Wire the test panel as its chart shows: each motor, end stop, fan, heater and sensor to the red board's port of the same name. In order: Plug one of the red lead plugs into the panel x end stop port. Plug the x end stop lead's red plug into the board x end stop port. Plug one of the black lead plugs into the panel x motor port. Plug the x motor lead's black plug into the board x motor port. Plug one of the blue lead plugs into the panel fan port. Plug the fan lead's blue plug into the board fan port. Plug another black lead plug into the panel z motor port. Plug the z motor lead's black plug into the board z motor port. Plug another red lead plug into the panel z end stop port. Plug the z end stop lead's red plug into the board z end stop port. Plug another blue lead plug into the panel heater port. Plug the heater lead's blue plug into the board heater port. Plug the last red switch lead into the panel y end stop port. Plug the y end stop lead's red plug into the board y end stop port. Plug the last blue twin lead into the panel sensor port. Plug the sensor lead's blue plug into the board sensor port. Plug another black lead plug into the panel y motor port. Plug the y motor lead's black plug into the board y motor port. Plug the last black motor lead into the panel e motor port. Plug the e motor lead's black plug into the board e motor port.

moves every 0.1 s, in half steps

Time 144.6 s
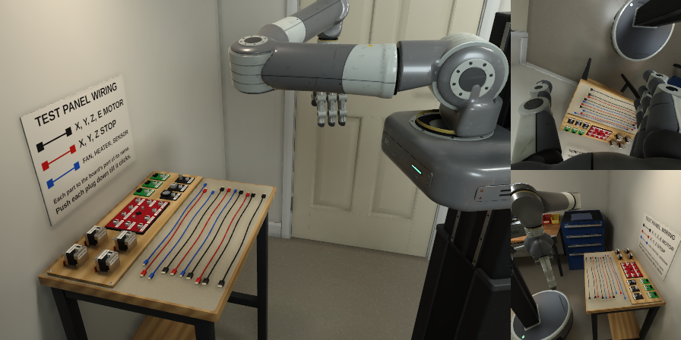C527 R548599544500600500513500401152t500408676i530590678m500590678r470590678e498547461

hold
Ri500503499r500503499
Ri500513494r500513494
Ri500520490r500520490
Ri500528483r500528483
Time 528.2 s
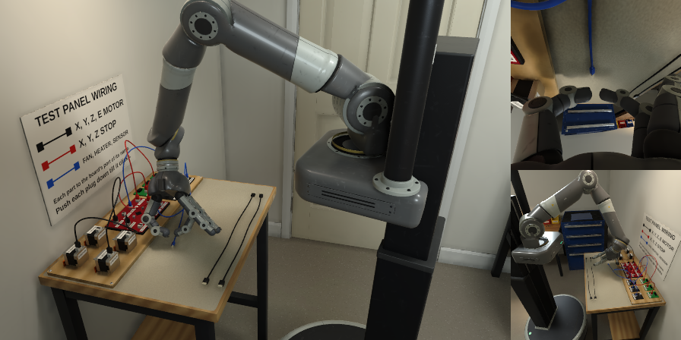C527 R440664475507585448599489494011t500481658i530618663m500516660r470617664e474524471

Rr500503497
Ri500507494r500504496
Rr500506495
Ri500503497r500506495
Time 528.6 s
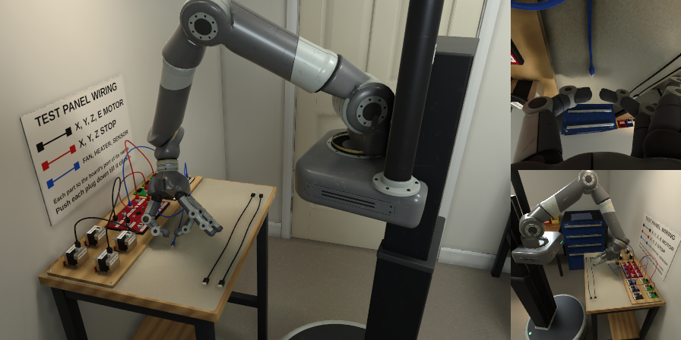C527 R440664475507585448599488494011t500481658i530623659m500516660r470617664e474524472

Ri500503497
Rr500505496
Ri500505496r500505496
Rr500505496
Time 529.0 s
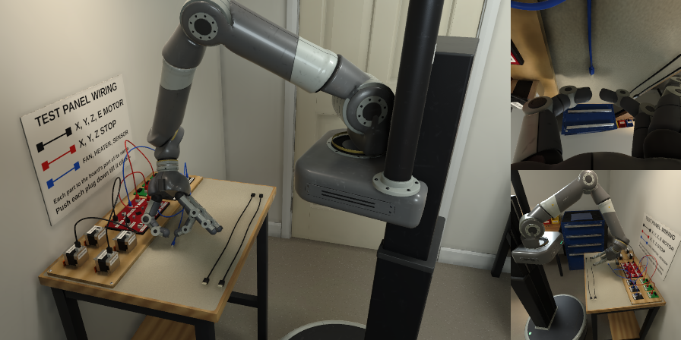C527 R440664475507585448599488494011t500481658i530623658m500516660r470621660e474524472

Ri500503497r500504496
hold
Rr500503497
Rr500503497
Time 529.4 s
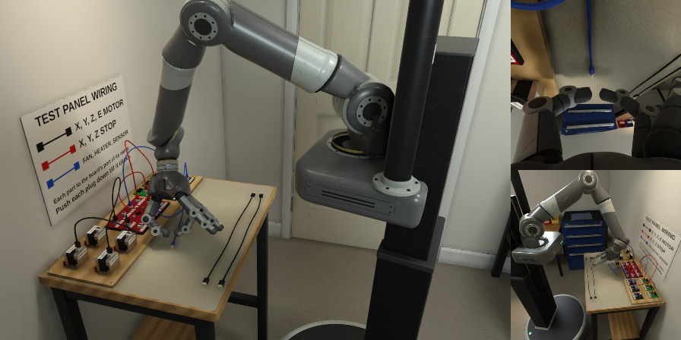C527 R440664475507585448599488494011t500481658i530625657m500516660r470621660e474524472

hold
hold
Rr500503497
hold
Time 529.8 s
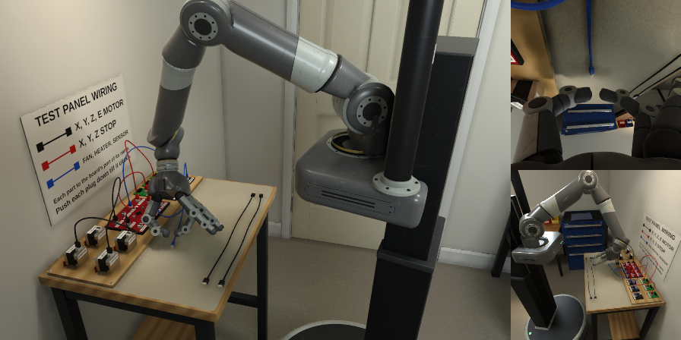C527 R440664475507585448599488494011t500481658i530625657m500516660r470620661e474524472

hold
Rr500503497
R501502503t500503500m500498500r500505495
R508516511500498500500t500503498i500498502m500494497r500504496
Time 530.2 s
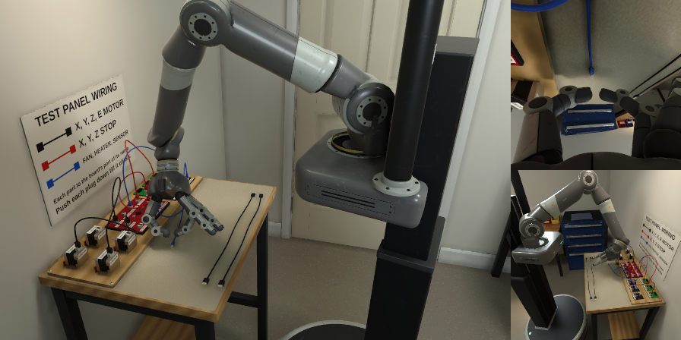C527 R440665475507585448599488494009t500482658i530625657m500515660r470619662e474524472

R514528521500496500500t500503500i500500501m500498500r500506495
R511532517t500504498i500497502m500494497r500504496
R504526509t500501501i500500499m500501501r500506495
R498516504i500502498
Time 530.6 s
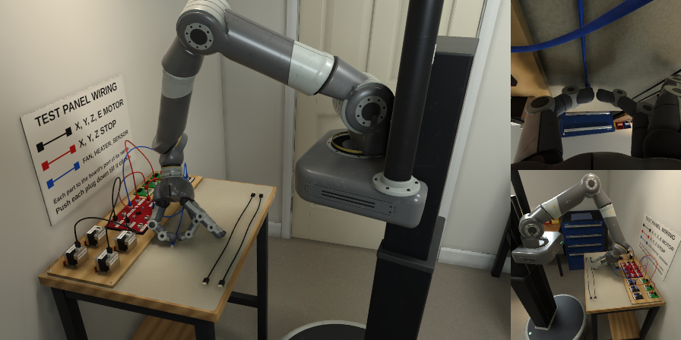C527 R442671478508585448599488496002t500485657i530620661m500511659r470624658e472529474

R490508502t500499501i500505496
R486506502
R484506501t500498501
R485510499i500501499
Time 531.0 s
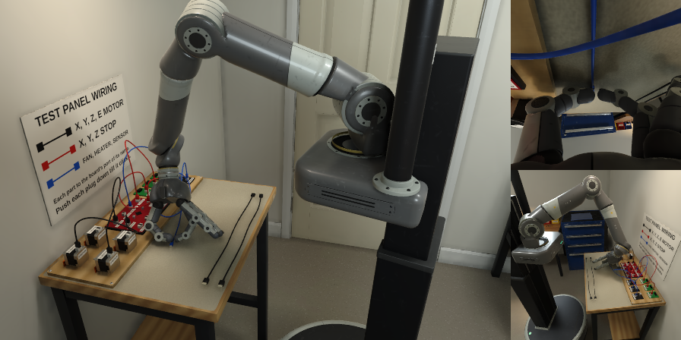C527 R439672479508585448599488496003t500486656i530625657m500513660r470625657e471531475

R488512498t500497502
R492510498t500496503
Rt500496504
Rt500495505
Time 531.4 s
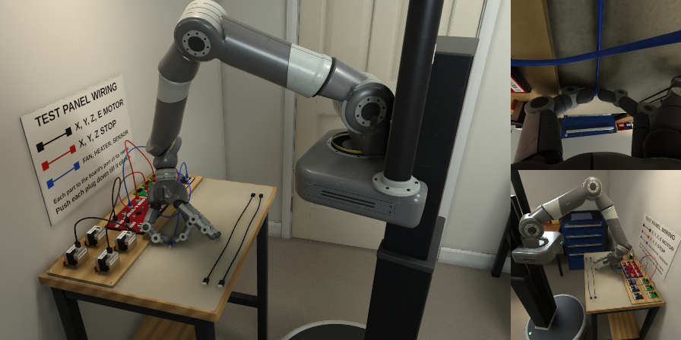C527 R437673479508585448599488496004t500485657i530625657m500513660r470625657e470532475

Rt500498503
hold
Rt500498503
hold
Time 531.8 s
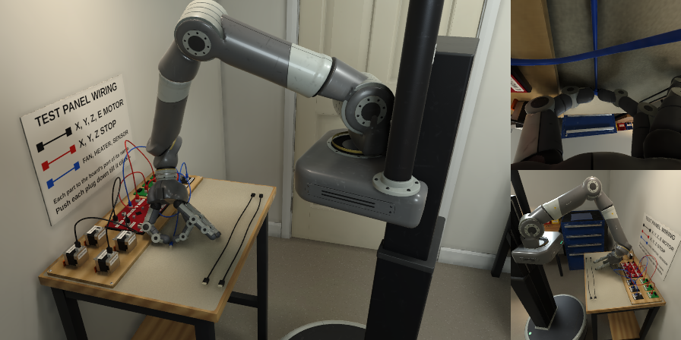C527 R437673479507585448599489496005t500485657i530625657m500513660r470625657e470532475

hold
R502504496t500497503
hold
hold
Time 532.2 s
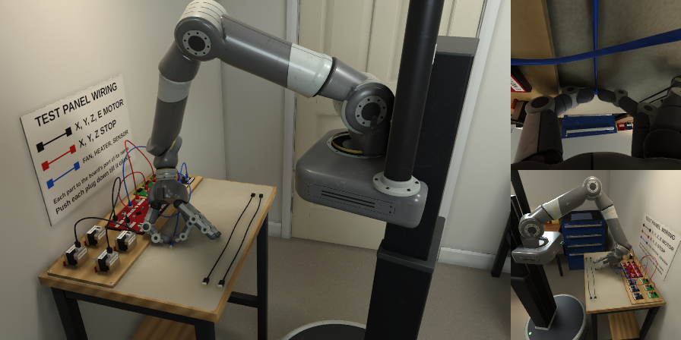C527 R437673479507585448599489496005t500485658i530625657m500513660r470625657e470532475

hold
hold
hold
hold
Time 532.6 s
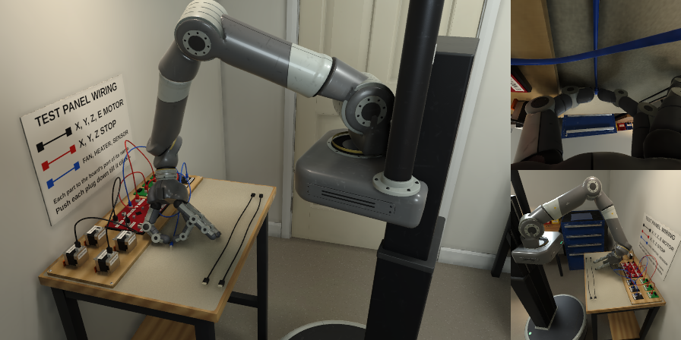C527 R437673479507585448599489496005t500485658i530625657m500513660r470625657e470532475

Rt500503501m500495500
Rt500504500
Rt500504500
Rt500499500m500499500
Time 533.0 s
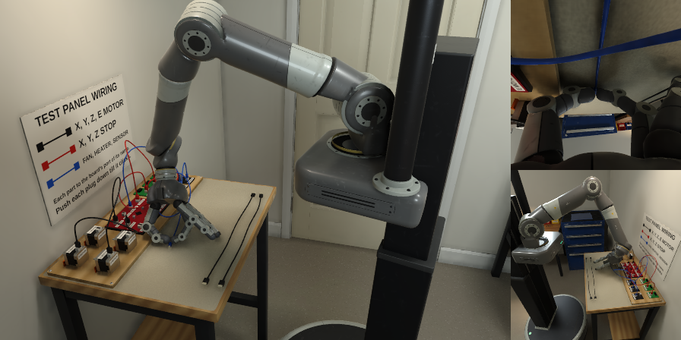C527 R437673479507585448599489496001t500487658i530625657m500511661r470625657e470532475

Rt500501499i500497503m500497498r500497502
Ri500495505r500495504
Ri500494505r500493506
Ri500495504r500493506
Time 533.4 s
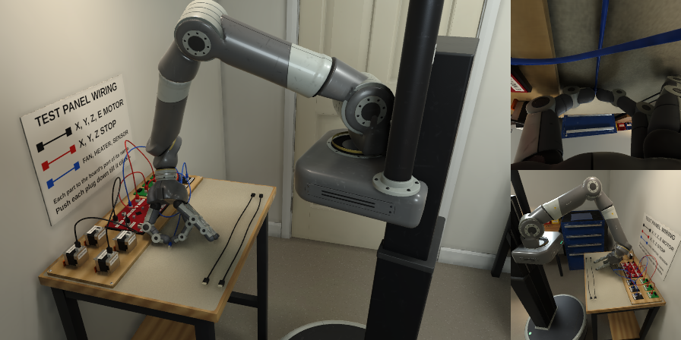C527 R437673479508585448599489496001t500486657i530618662m500510660r470619661e470532475

Rr500492506
Ri500499501r500495503
hold
R502502496t500503499m500495497r500498501
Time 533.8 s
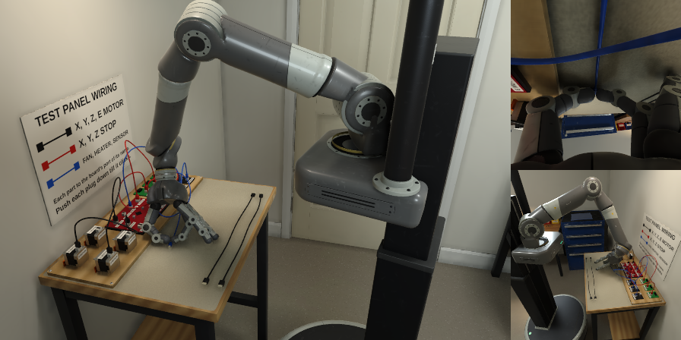C527 R437673479508585448599488496001t500486657i530618663m500510660r470613666e470532475

R501494498t500506497i500498501m500489494r500497502
R501484498t500510494i500496503m500483490r500494504
R500474500t500509495i500494504m500486492r500492505
R500472500t500506497i500492505m500491495r500492505
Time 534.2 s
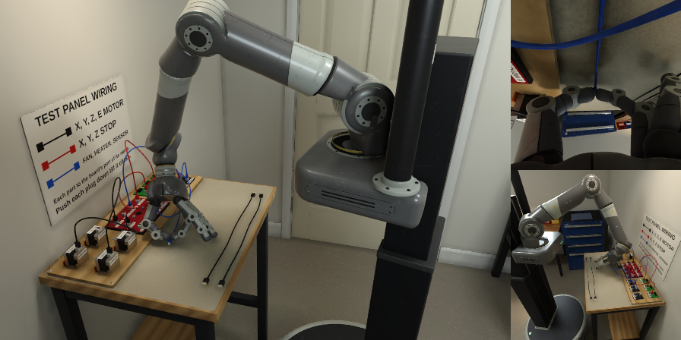C527 R437669479508585448599488496000t500486658i530613667m500510660r470606670e471530474

R500478500t500505497i500492505m500492495r500492505
R502486501i500492505r500491504
R500492500i500492505r500493504
Ri500492504r500495502
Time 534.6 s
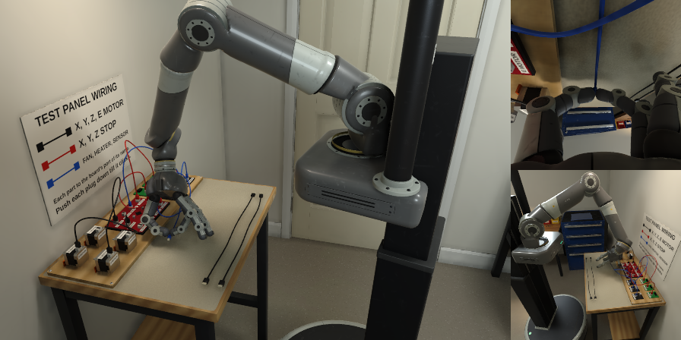C527 R438666479508585448599488496000t500486658i530603673m500510660r470597675e473527474

hold
hold
R528496512i500496502r500499500e505492496
R553488523
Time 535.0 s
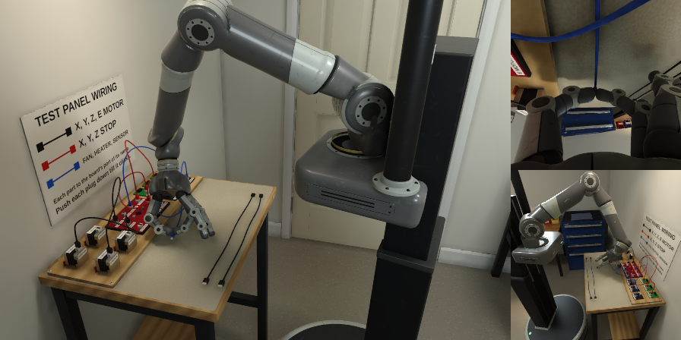C527 R441666480508585448599488496000t500486658i530597675m500510660r470594676e473526474

R571476532
R574466540504500500500i500498501
R550448546517500498500t500506497i500499500
R518428548530502495500t500507496m500490494
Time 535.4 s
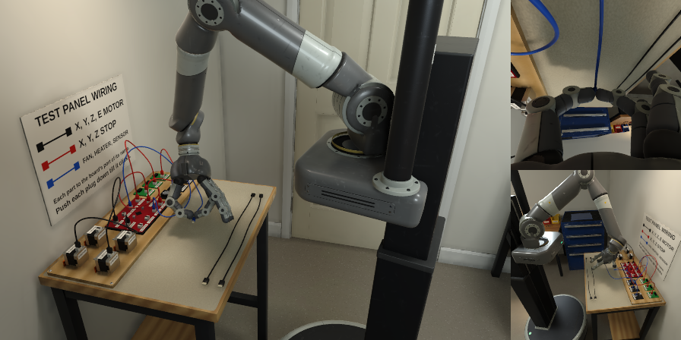C527 R454656490508589455599489494000t500486658i530594676m500510660r470594676e479517473

R494418546535502493500t500508495m500488492
R480420548537502494500t500509494m500486491
R460434547537502494500t500510494m500484490
R441450540537502494500t500511493m500483489
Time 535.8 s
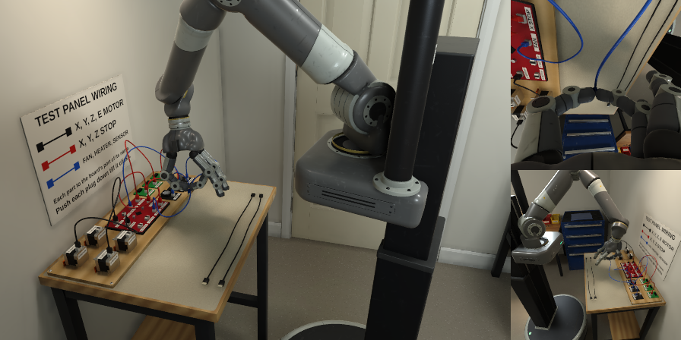C527 R449641500510597480598487489000t500486658i530595676m500510660r470594676e488506461

R424466535539502495500
R416474533539504495500t500512493m500482489
R411480533539504495500
R410488530538502497500
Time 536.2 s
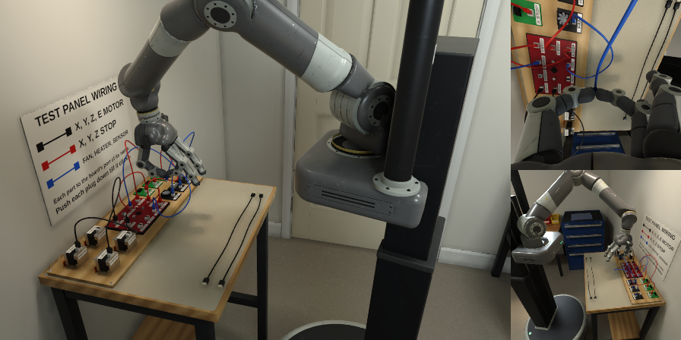C527 R431635509514599507598487482000t500486658i530595676m500510660r470594676e485514450

R407504524536502496500
R404520520535502498500
R402536515535502498500
R406546508532502499500
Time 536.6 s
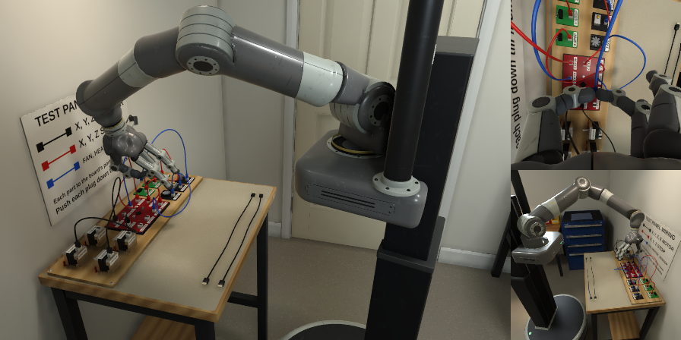C527 R413639513518594528597488478000t500487658i530595676m500510660r470594676e475533444

R420562490527502500500
R434572475521500499500
R456568468513500500500
R473556470508500502500t500512492m500481488
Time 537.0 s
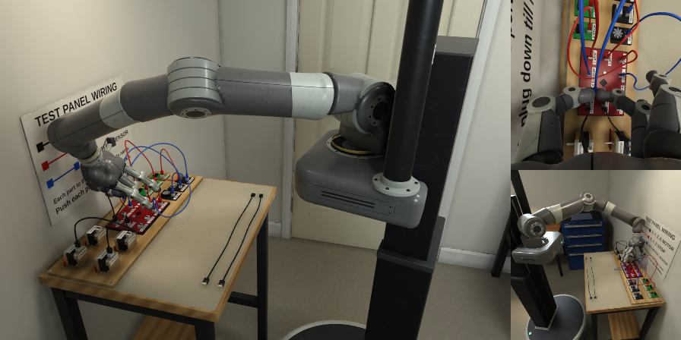C527 R398654509520588542596490475000t500487658i530595676m500510660r470594676e468554443

R485538477
R492524485502498501500t500509494i500499500m500485491r500499501
R496512494t500506497i500499501m500490495
R499504497
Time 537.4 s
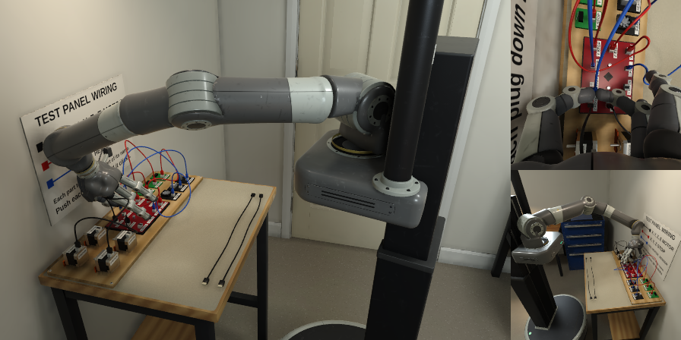C527 R397659506520588544596491475000t500486658i530594677m500509660r470594677e468560442

hold
Rr500501500
hold
R498504508502500501500
R497514523505502498500
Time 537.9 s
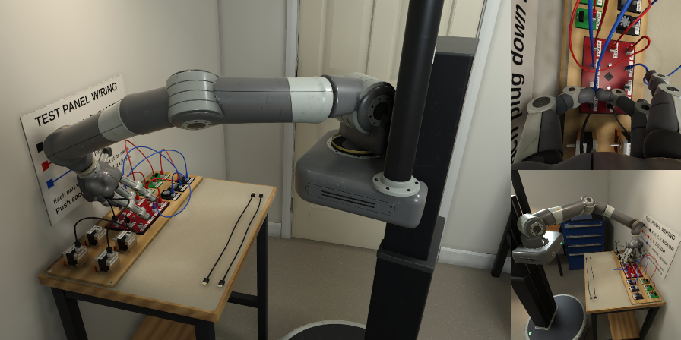C527 R397659507519588544596491475000t500486659i530594677m500509661r470595677e468560442

R499522529505502498500
R501522521
R500514509t500507496i500499500
R502510505t500508495m500488493
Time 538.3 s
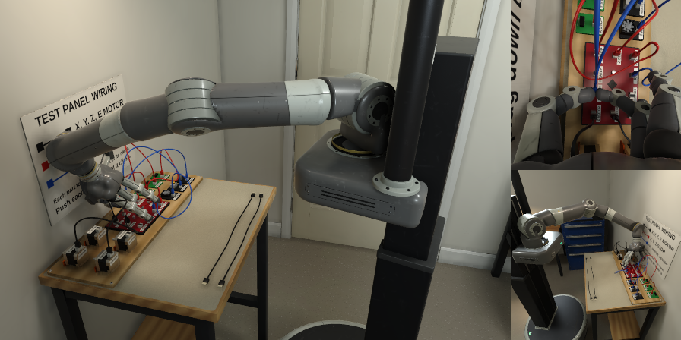C527 R396663511521586546596491474000t500486659i530597676m500509661r470595677e466565445

R501510503t500507496i500497501m500490494r500499500
hold
R499502497495500504500m500489494
R498500495485500508500t500508495m500487493r500501499
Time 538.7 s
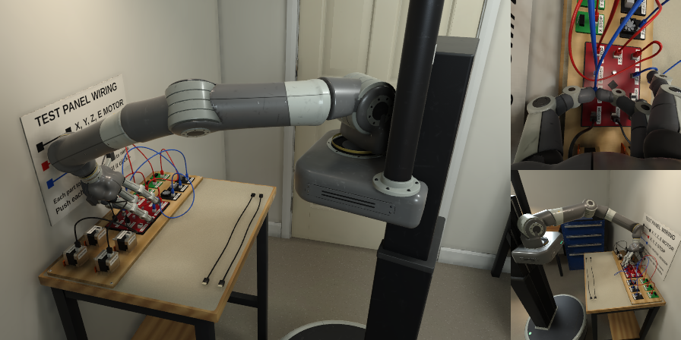C527 R397664511520587545596491474000t500486659i530595676m500510661r470594677e466564445

R497500492478502509500t500510494i500499500m500486491
R497500492477502510500t500511493m500484490
R498500490476502512500t500512492m500482488
R499500488474504511500t500513492m500480487
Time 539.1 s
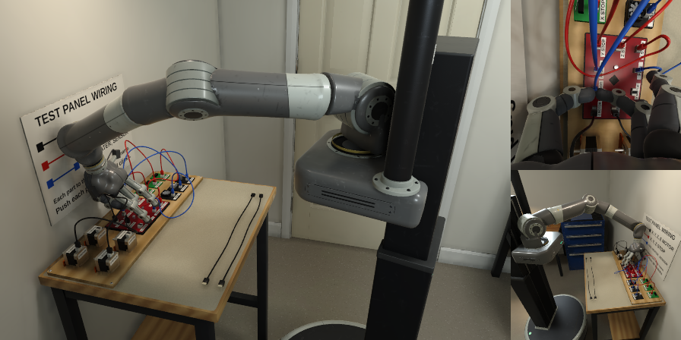C527 R396663510515594532596494474000t500487659i530595676m500510661r470594676e466556448

R499502493480502508500
R499502497t500512493m500482489
R499502497497500501500t500511493i500499501m500484490r500499501
Rt500512492i500500501m500482488
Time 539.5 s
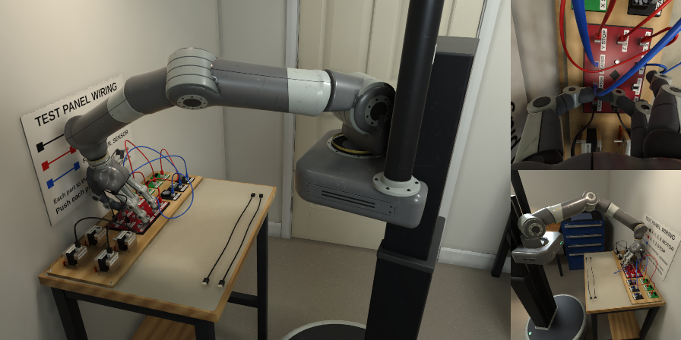C527 R396663508510597521596496473000t500487659i530594676m500510661r470595676e466552451

R500500500t500513492m500480487
hold
Rm500481488
hold
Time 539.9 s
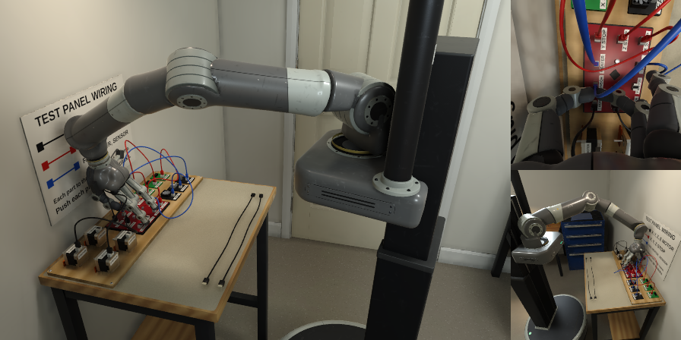C527 R396663508510597521596496473000t500487659i530595677m500510661r470594677e466552451

Rt500514491m500479486r500501500
R500502500t500518488i500500499m500473481
R500504500t500514490i500499500m500478485r500499500
R503506499t500513492m500480487
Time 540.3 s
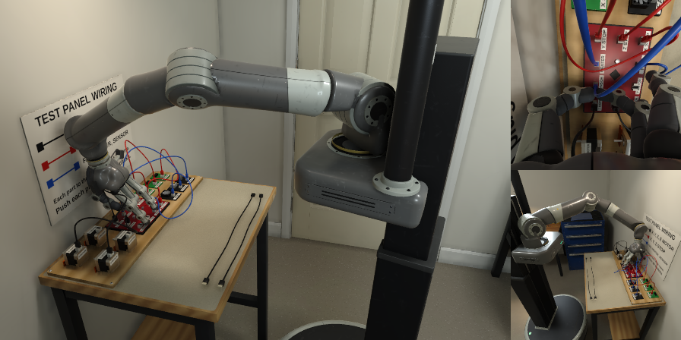C527 R396663508510597521596496473000t500487659i530594677m500510661r470595677e466552451

R505510498t500515490m500477484
Rt500517489m500474482
Rt500518487i500501500m500472479
Rt500519487m500470478r500501500
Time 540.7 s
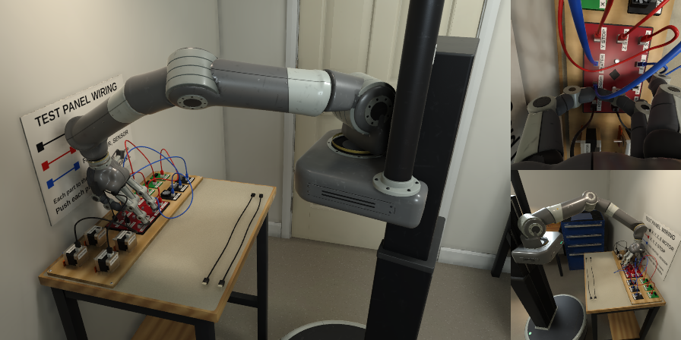C527 R396664508510597521596496473000t500487659i530594677m500510661r470594676e466552451

hold
hold
hold
R503512499
R504516500
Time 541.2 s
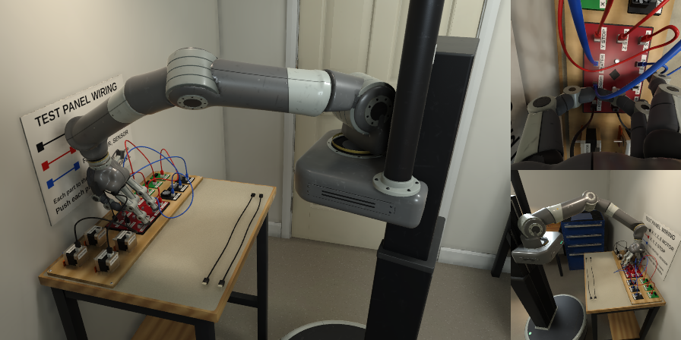C527 R396664508510597521596496473000t500487659i530595677m500510661r470595676e466552451

R504516500
R504518500
hold
hold
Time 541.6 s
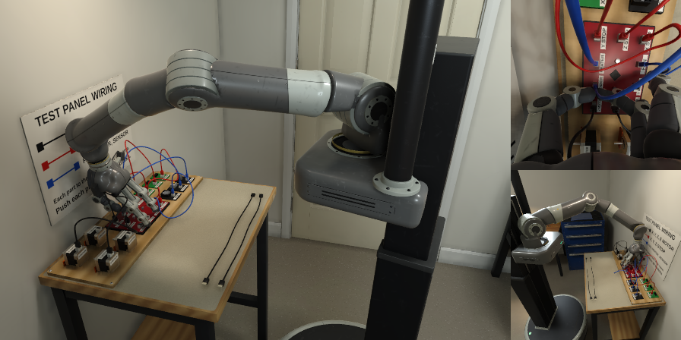C527 R396665508510597521596496473000t500487659i530595677m500510661r470596676e466553451

R504512500
R504508500
R503500499
R502496501
hold
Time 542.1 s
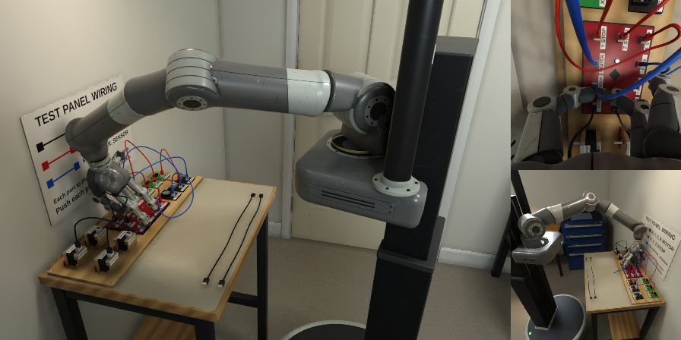C527 R396665508510597521596496473000t500487659i530595677m500509662r470596676e466553451

Rt500520485m500470476r500499500
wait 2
R502500501t500519487i500503498m500473479r500502499
R503502499t500510492i500514492m500485488r500513493
Rt500499498i500520489m500501496r500525484
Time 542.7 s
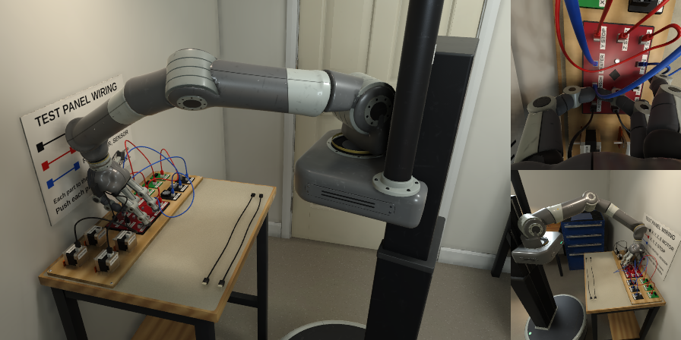C527 R396665508510597521596496473000t500487659i530599674m500509662r470598674e466552451

R501500498t500495499i500521487m500507498r500521487
R500496496t500495499i500517487m500508499r500515490
R499488493t500495500i500514487r500508494
R500474496t500498500i500514487m500502501r500505496
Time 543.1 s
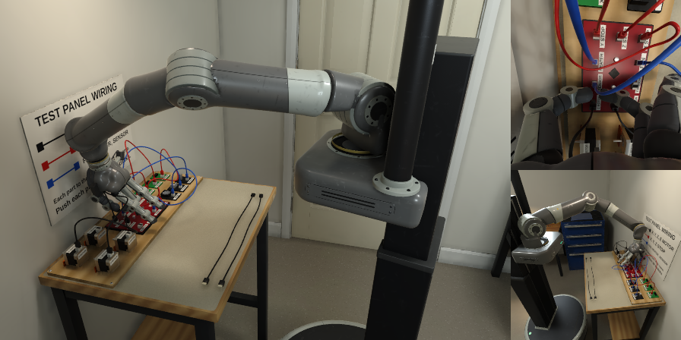C527 R396664507510597521596496473010t500482658i530618662m500516660r470622660e467552450

R501456498i500513487r500503497
R501432498i500505495
R504414497498500499500i500499501
R518406496496500500500i500498502
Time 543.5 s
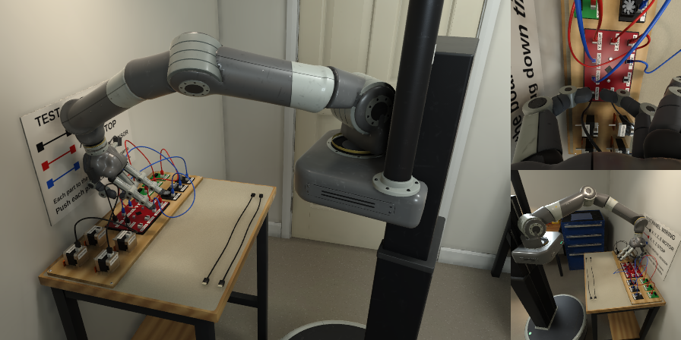C527 R396650507510597521596496473011t500481658i530625657m500516660r470624657e469543449

R535410493496500500500i500501499
R553418489493502501500i500501499
R566430482490502502500
R575450471486500502500
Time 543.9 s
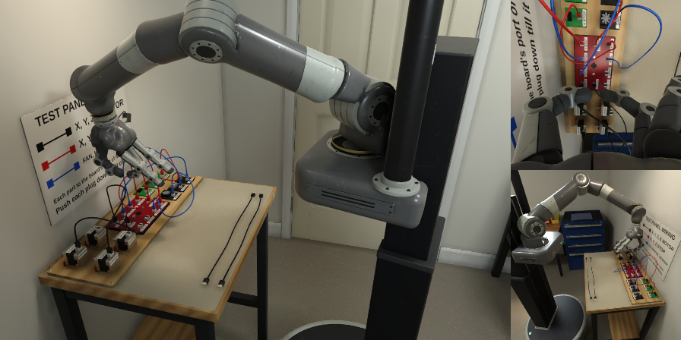C527 R407632504508599515596497473011t500481658i530624658m500516660r470625657e479525445

R581470461484500501500
R579496451481502502500
R577514443479502502500
R576522440476502503500
